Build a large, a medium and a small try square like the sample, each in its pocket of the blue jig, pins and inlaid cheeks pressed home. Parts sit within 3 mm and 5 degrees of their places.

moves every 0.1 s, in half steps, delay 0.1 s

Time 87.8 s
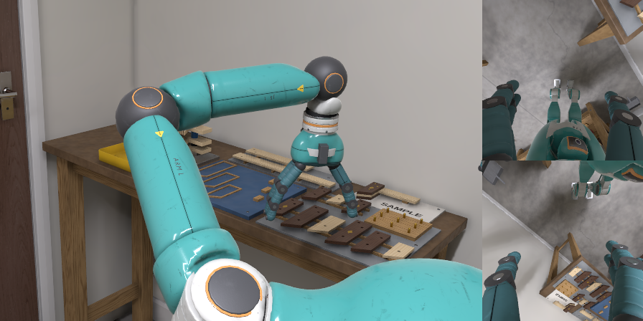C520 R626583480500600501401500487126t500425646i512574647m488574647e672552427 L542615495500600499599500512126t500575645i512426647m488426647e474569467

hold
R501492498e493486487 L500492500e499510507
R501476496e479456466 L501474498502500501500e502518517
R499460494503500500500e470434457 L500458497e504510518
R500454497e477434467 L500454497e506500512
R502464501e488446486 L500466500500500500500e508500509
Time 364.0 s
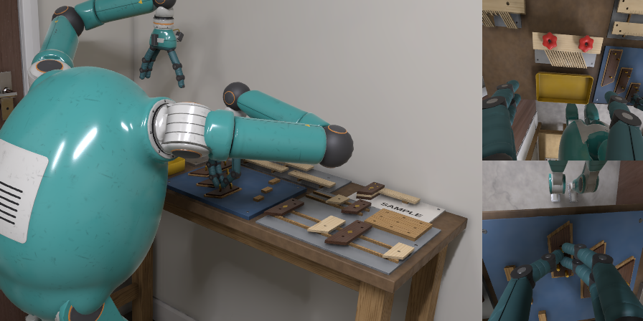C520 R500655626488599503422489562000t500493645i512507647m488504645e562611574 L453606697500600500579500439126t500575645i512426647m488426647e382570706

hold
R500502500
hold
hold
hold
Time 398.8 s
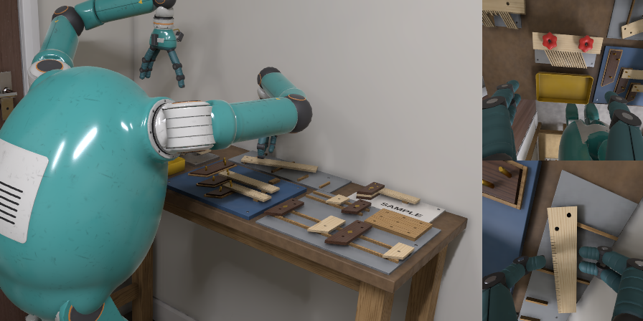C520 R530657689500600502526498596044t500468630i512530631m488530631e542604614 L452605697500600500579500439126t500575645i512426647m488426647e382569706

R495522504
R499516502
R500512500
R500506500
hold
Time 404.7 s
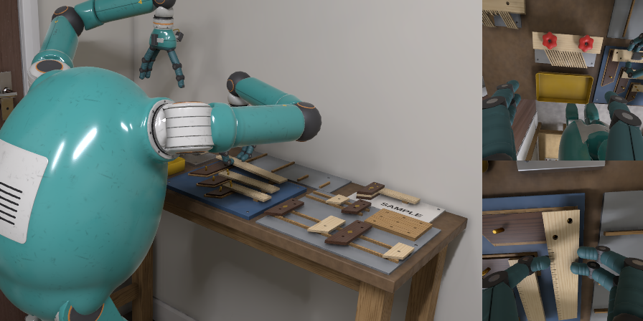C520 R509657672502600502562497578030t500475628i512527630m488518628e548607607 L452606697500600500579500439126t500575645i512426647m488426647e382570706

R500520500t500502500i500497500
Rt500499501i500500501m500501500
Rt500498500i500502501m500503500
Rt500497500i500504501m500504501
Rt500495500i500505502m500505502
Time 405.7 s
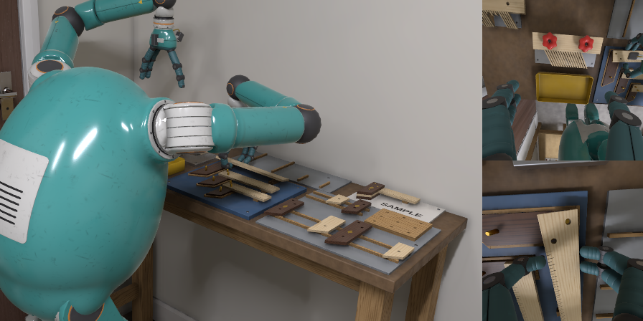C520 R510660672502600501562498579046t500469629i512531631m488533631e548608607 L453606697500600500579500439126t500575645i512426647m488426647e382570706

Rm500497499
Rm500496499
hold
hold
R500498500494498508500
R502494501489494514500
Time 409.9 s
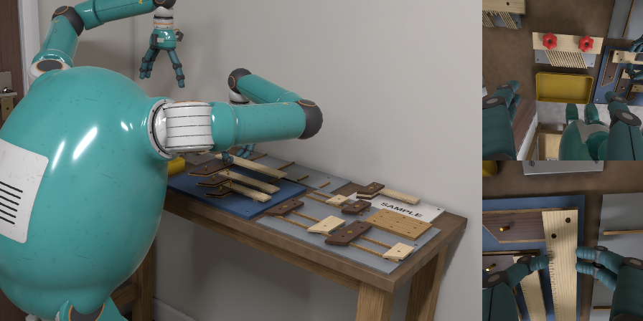C520 R509655671500600502561498579035t500473630i512525631m488525631e548605607 L452606697500600500579500439126t500575645i512426647m488426647e382570706

hold
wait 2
R500502500
R500504500
R500504500498500499500
hold
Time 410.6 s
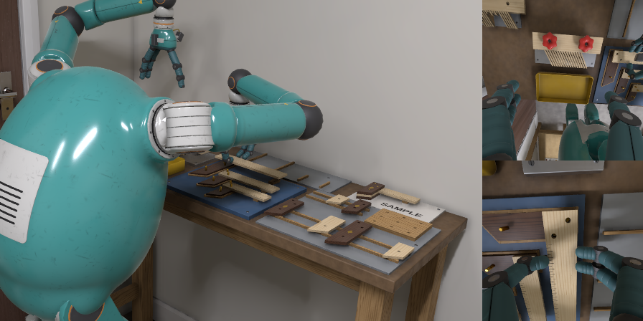C520 R509655671500600502561498579035t500473630i512525631m488525631e548606606 L453606697500600500579500439126t500575645i512426647m488426647e382570706

R500502500
R500504500
R500506500
R500506500
hold
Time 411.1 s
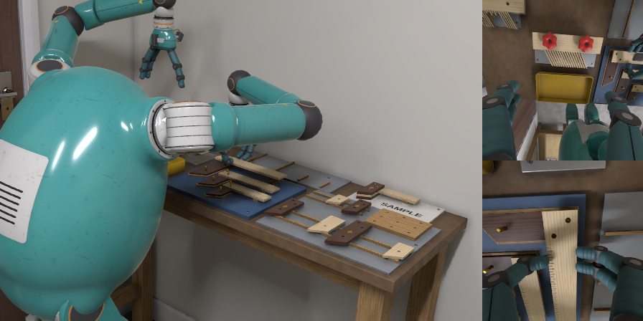C520 R509657672501600502561498579035t500473630i512525631m488525631e548606607 L453606697500600500579500439126t500575645i512426647m488426647e382570706

hold
hold
R500502500
R500506500
R500510500
R500508500
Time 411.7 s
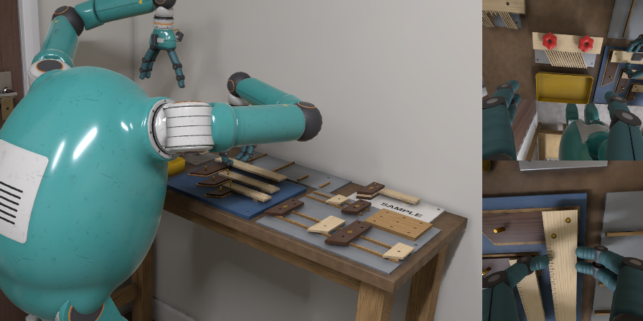C520 R509658672500600502561498579035t500473630i512525631m488525631e548607607 L453606697500600500579500439126t500575645i512426647m488426647e382570706

R500506500
R500506500
R500506500
R500504500
hold
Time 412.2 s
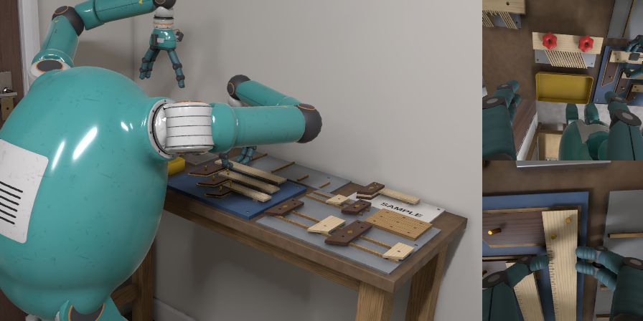C520 R509660672501600502561498579035t500473630i512525631m488525631e548608607 L452606697500600500579500439126t500575645i512426647m488426647e382570706

hold
Rt500505498i500496499m500497499
R500502500t500499500i500499500m500499500
Rt500498500i500502500m500502500
Rt500497500i500503500m500503500
R500502500t500496500i500505500m500505500
Rt500496500i500505500m500505500
Ri500503500m500503500
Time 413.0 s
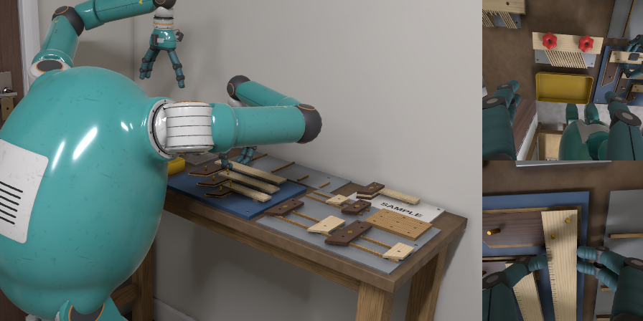C520 R509660672501600502561498579041t500470630i512528631m488528631e548608607 L453606697500600500579500439126t500575645i512426647m488426647e382570706

Rt500499500
hold
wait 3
R500480500
R504458498500498500500t500499501
R521454486500488500500t500501500i500498499m500498499
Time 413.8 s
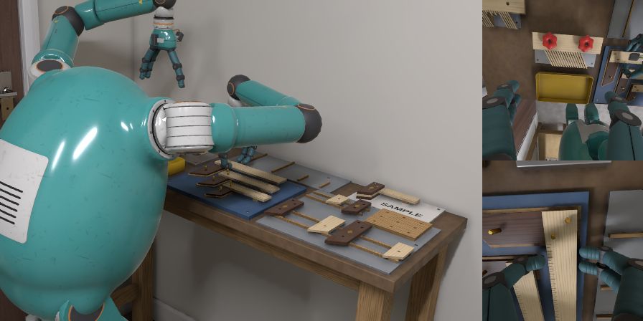C520 R509658672501600502561498579045t500468630i512530631m488530631e548607607 L453606697500600500579500439126t500575645i512426647m488426647e382570706

R539464472500476500500i500499500m500499500
R551480464500468500500t500502499i500497499m500497499
R556494460499464502500i500500501m500500501
R557500458499462502500i500501500m500501500
R557500458500464500500i500501500m500501500
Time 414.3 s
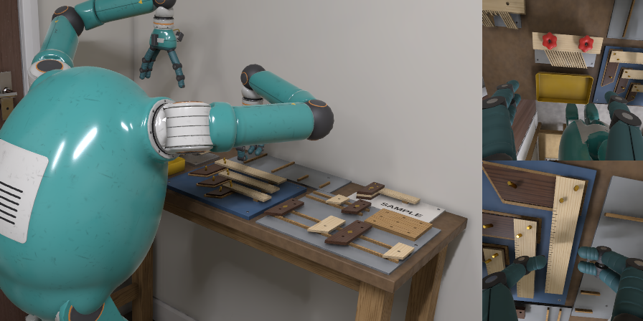C520 R520650664500600502542498591042t500469629i512528630m488528630e554603597 L453606697500600500579500439126t500575645i512426647m488426647e382570706

R557500458500464500500
R557500458500462500500t500501500i500499500m500499500e521488443
R557500458499462502500
R556500460499464502500
R556500460500464500500
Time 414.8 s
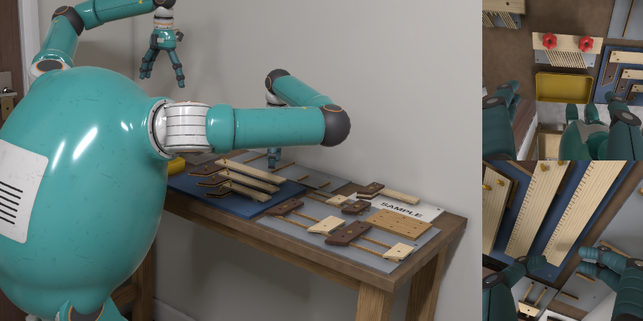C520 R536650653500600502507498600041t500470629i512529630m488529631e561601581 L453606697500600500579500439126t500575645i512426647m488426647e382570706

R557500458500462500500
R557500458500462500500t500501500
R557500458500464500500
R557500458500464500500t500503499i500498499m500498499
R557500458500462500500t500500501i500499500m500499500
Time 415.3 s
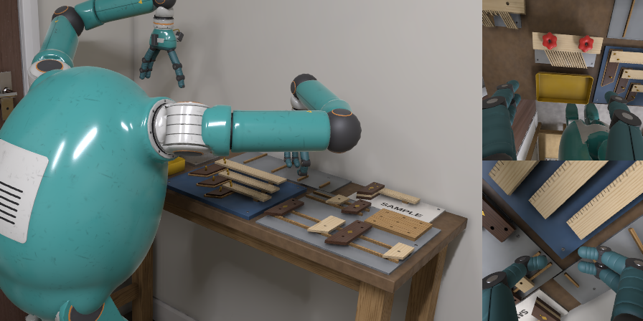C520 R552650641499600502472498596040t500471629i512529631m488528631e564599566 L453606697500600500579500439126t500575645i512426647m488426647e382570706

R557500458500462500500t500502499i500498499m500498499
R557500458500462500500t500499500i500500501m500500501
R557500458499464502500t500502499i500498500m500498500
R556502460499464502500t500500501i500500501m500500501e497486468
R552508462500466500500
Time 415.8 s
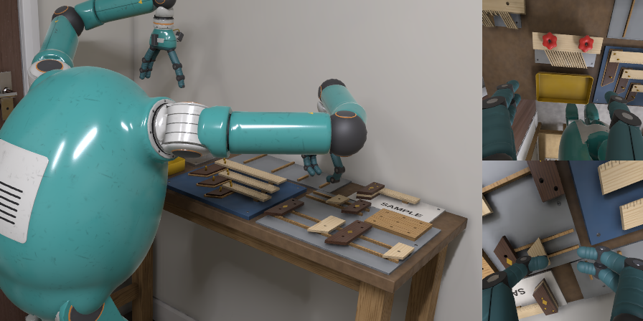C520 R568650630498600502440498580038t500472629i512527630m488527631e564597554 L452606697500600500579500439126t500575645i512426647m488426647e382570706

R544514469501470498500
R526520480500482500500
R509520495
R500514500
hold
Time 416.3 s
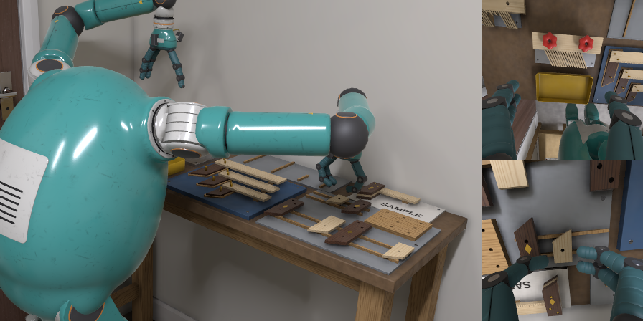C520 R578655623498600501425498566037t500472630i512527631m488527631e563597549 L453606697500600500579500439126t500575645i512426647m488426647e382570706

hold
hold
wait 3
R502510501
R502522501500498500500
R502524501
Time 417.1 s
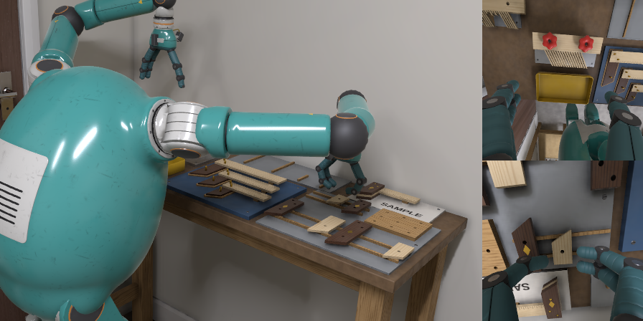C520 R578656623498600501425498566037t500472630i512527631m488527631e563597549 L452606697500600500579500439126t500575645i512426647m488426647e382569706

R500520500
R500516500
R500512500
R499506502
R498504503
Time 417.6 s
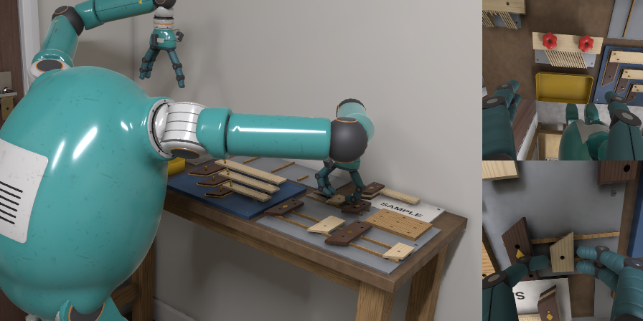C520 R578661623498600501424498566037t500472630i512527631m488527631e563599549 L453606697500600500579500439126t500575645i512426647m488426647e382569706

R499504502
hold
R500502500
Rt500504500i500495500m500495500
Rt500505500
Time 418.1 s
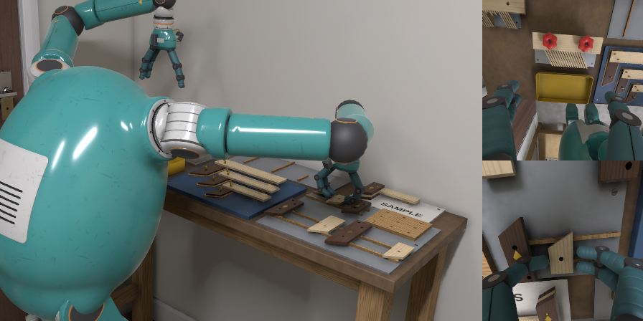C520 R578662624498600501424498565037t500472630i512527631m488527631e563599550 L452606697500600500579500439126t500575645i512426647m488426647e382569706

Ri500495500m500495500
Rt500503500i500495500m500495500
Rt500503500i500495500m500495500
Ri500495500m500495500
Rt500500498i500499499m500499499
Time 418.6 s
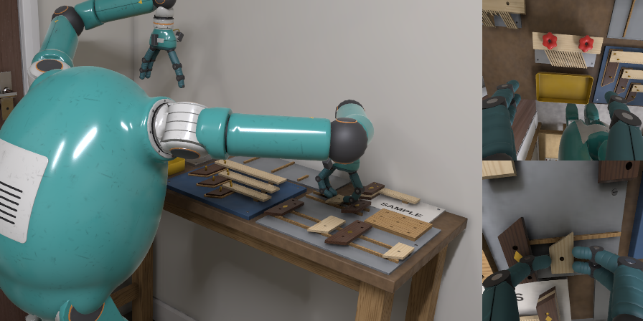C520 R578661624499600501424498565027t500476631i512520631m488520631e563599550 L452606697500600500579500439126t500575645i512426647m488426647e382569706

Rt500502497i500498498m500498498
hold
R500500500t500505499i500497499m500497499
R500498500t500505499i500496499m500496500
Rt500506498
R500498500i500495499m500495499
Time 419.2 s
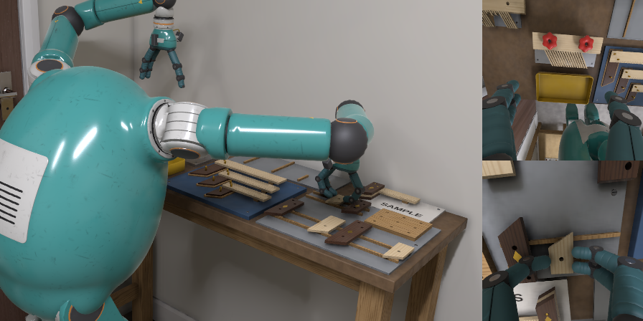C520 R577662624498600501424498565027t500476630i512520631m488520631e563599550 L452606697500600500579500439126t500575645i512426647m488426647e382569706

hold
Rt500507497i500494497m500494497
R500498500
R500482500t500509497i500493497m500493497
R496464502
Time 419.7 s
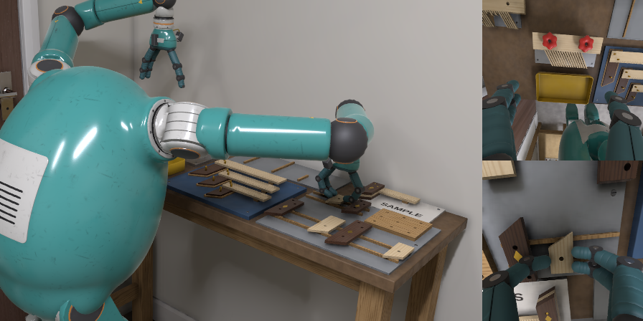C520 R577661624498600501424498565027t500475630i512520631m488520631e563599549 L453606697500600500579500439126t500575645i512426647m488426647e382569706

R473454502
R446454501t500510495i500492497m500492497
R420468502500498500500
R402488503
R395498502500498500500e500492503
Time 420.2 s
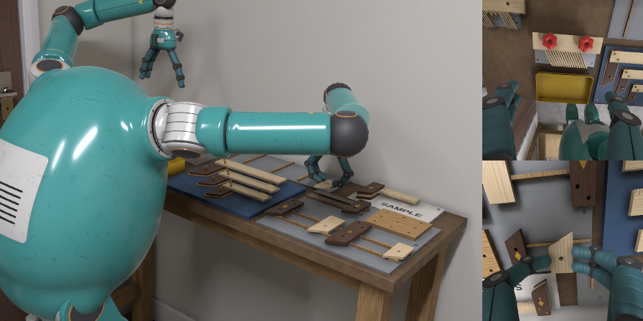C520 R566651624499600502424498565027t500476631i512520631m488520631e563595548 L452606697500600500579500439126t500575645i512426647m488426647e382569706

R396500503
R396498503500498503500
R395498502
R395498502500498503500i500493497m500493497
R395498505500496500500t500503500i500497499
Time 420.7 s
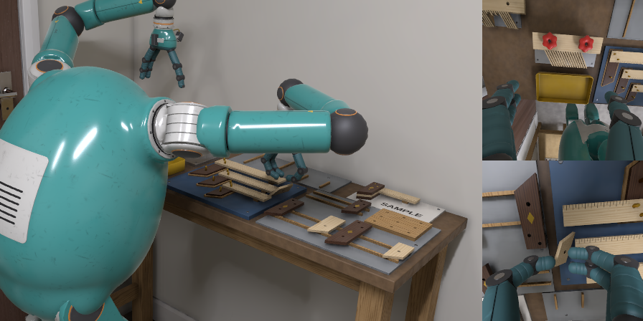C520 R537651624498600502423498564013t500483627i512514629m488514629e564596553 L453606697500600500579500439126t500575645i512426647m488426647e382570706

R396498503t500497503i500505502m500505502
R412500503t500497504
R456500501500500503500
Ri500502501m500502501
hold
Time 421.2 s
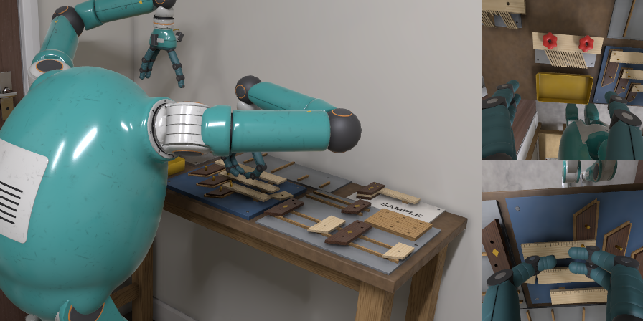C520 R514650625499600502422498562016t500483629i512516630m488516630e564599567 L452606697500600500579500439126t500575645i512426647m488426647e382570706

R500500500500500500500t500494500i500505500m500505500
Rt500486500i500513500m500513500
Rt500483505i500521510m500521510
Rt500480513i500524516m500524516
Rt500475515i500526514m500526514
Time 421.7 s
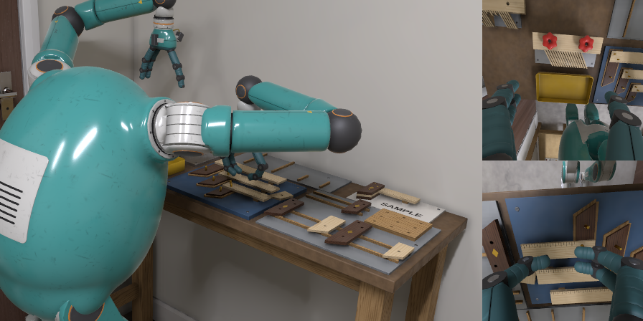C520 R514650625498600502422497562038t500471631i512527632m488527632e564599567 L452606697500600500579500439126t500575645i512426647m488426647e382570706

Rt500473510i500528507m500528507
Rt500470504i500528502m500528502
Rt500480502i500517501m500517501
Rt500488501
Ri500506500m500506500
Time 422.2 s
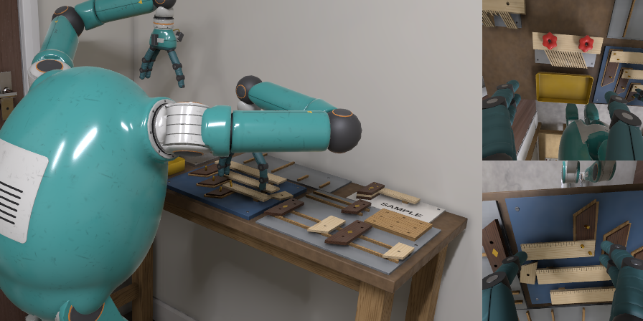C520 R514650625498600502422497562119t500432646i512568647m488568647e564599567 L452606697500600500579500439126t500575645i512426647m488426647e382570706

R503500500t500497500i500505500
R518498493498504499500t500496499
R537496485498508499500
R558494477497512498500
R574492469495516496500
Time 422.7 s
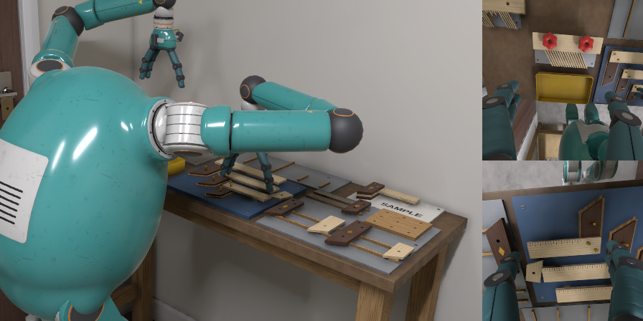C520 R518650623499600501424498565126t500425646i512574647m488575647e564598563 L452606697500600500579500439126t500575645i512426647m488426647e382570706

R584490466495518496500
R588490465495518496500
R587492466495516496500
R577494469496516495500
R558506477496512495500
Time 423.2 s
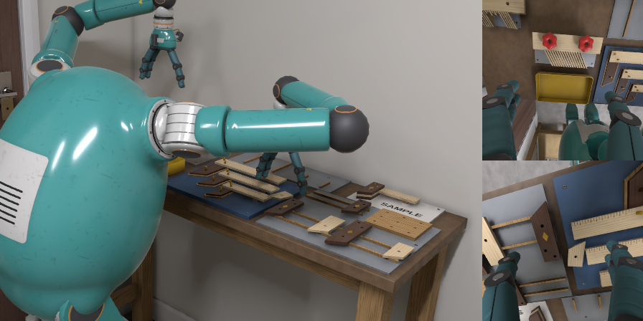C520 R541647614501600497435503576126t500424645i512574647m488575647e562591544 L453606697500600500579500439126t500575645i512426647m488426647e382570706

R538516487497508498500
R518518493498504499500
R504512498
R500508500
hold
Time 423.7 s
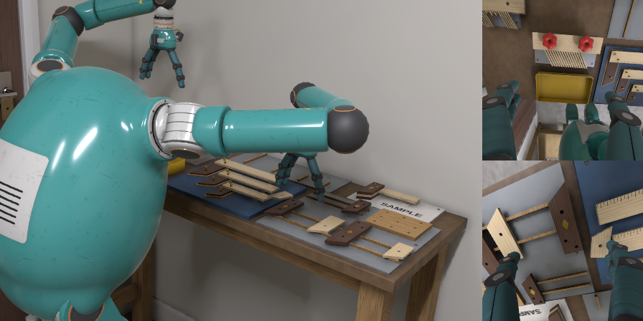C520 R550650611503600495440506580126t500424645i512574647m488575647e561590539 L453606697500600500579500439126t500575645i512426647m488426647e382570706

R500500500
hold
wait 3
R500514500
R502526501
R502524501
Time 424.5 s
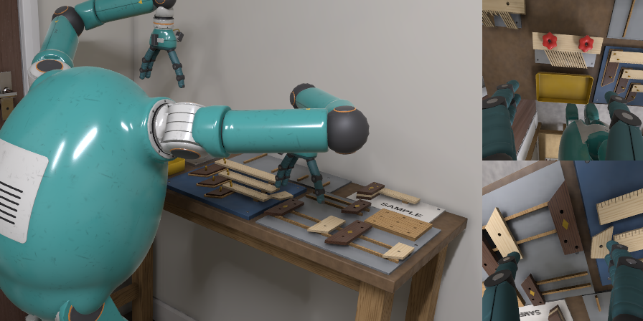C520 R550652611503600495440506580126t500424645i512574647m488575647e561591540 L452606697500600500579500439126t500575645i512426647m488426647e382570706

R502516501
R500512500
R500510500
R500506500
hold
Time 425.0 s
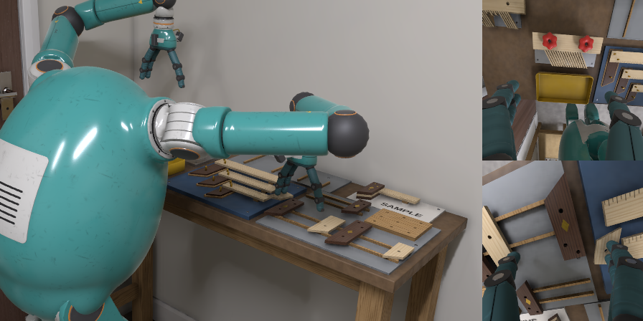C520 R551657611503600495440506580126t500424645i512574647m488575647e561593540 L452606697500600500579500439126t500575645i512426647m488426647e382570706

Rm500499500
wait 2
R500502500
R500504500i500499499
R503504502
R506504505m500499500
R510504510
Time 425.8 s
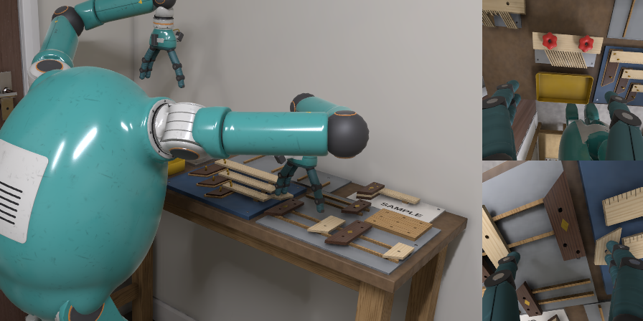C520 R551657612503600496440505580126t500424645i512574646m488575646e562593540 L452606697500600500579500439126t500575645i512426647m488426647e382570706

R513502513498502499500
R513502515498508499500i500500501m500498501
R512502517498512499500
R511502516498516499500e504502518
R509502515497522498500m500498501
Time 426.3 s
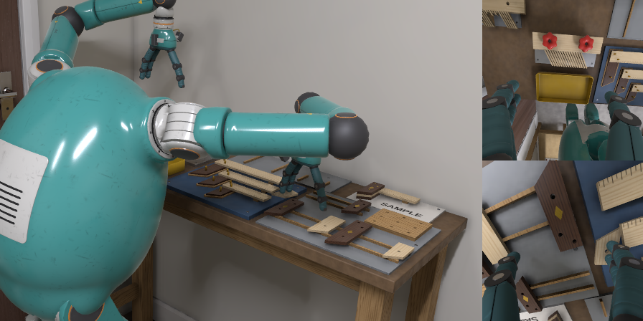C520 R554657615502600496445505584126t500424645i512574646m488575646e562595543 L452606697500600500579500439126t500575645i512426647m488426647e382570706

R505504514497528498500
R500504513498532499500
R497504510498534499500
R496504512498534499500
R493504512498534499500m500497501
